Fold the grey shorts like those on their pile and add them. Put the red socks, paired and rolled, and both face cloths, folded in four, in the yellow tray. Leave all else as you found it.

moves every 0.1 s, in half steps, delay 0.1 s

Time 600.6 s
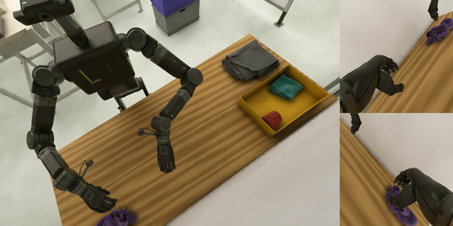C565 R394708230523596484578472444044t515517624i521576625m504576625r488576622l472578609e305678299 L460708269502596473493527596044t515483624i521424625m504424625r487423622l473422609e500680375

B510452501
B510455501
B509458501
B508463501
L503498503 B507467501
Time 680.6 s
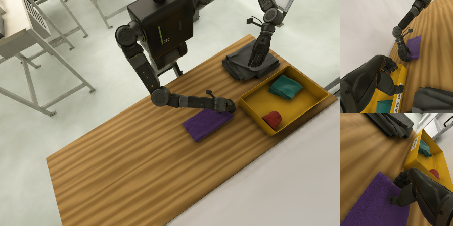C565 R554744359492600495584510553036t515521625i521572625m504572625r488572622l473573609e463684357 L592695412491598481541521589052t515487624i521419625m504419625r487419622l472417610e592636515

R492502497497500503500t501506499m500498500r500494500l500495500
R492502497t501515497i499492498m500497499r500494500
R490502495498500504500t502522494i499488497m500495498l500496500
R490502495498500504500t502517496r500497500l500497500
Rt501507499i500496500m500497500r500497500l500497500
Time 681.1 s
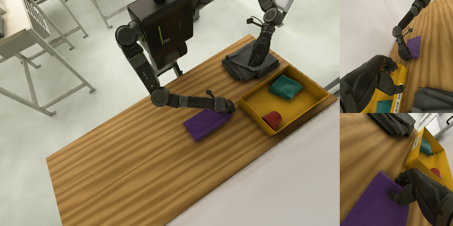C565 R553744358489599493584513552013t516536621i520562624m504566624r488565622l472567609e463684357 L592695412491598481541521589052t515487624i521419625m504419625r487419622l472417610e592636515

Rt500498502i500500501r500496500l500496500
Rt499495502i500501501r500496500
Rm500498501r500496500l500496500
Rt499495502r500497500
hold
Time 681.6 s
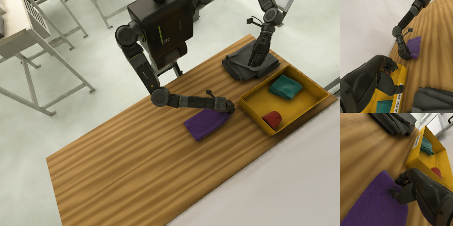C565 R553744358489599493584513552012t516535623i520561624m504563625r487560622l472561609e463684357 L592695412491598481541521589052t515487624i521419625m504419625r487419622l472417610e592636515

Rt499496501i501501501r500498499l500499500
Rr500497499l500498500
Ri500500501m500499500
hold
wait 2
R495502497500500503500t500500501i500499500
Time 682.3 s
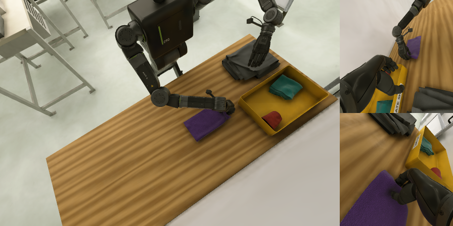C565 R553744358489599493584513552014t515533623i521561626m504562625r487557621l472559609e463684357 L592695412491598481541521589052t515487624i521419625m504419625r487419622l472417610e592636515

R493500498498500504500t501508498i500495498m500497499
R493500498497500505500t501517494i500490496m500495498r500499500l500499500
R495500497t502522491i500487495m500493497r500498500
R496498498498500501500m500495498
hold
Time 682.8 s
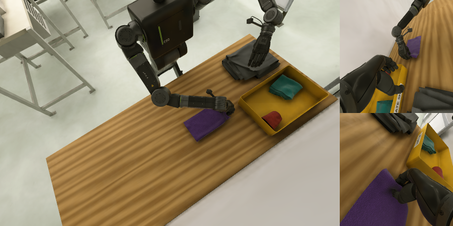C565 R551744357486599491584517552003t515540622i522558624m504558624r487556622l472558609e464683356 L592695412491598481541521589052t515487624i521419625m504419625r487419622l472417610e592636515

Rt502517493m500496499l500499500
Rm500495499r500499500
Rt502517493i499489496l500499500
R497498500t502518493i499488496r500498500l500499500
Rm500495498l500498500
Rr500498500
Rt502519492i498487496m501494498r500498500
hold
Ri499486495l500499500
Rt503520492m500493498r500498500
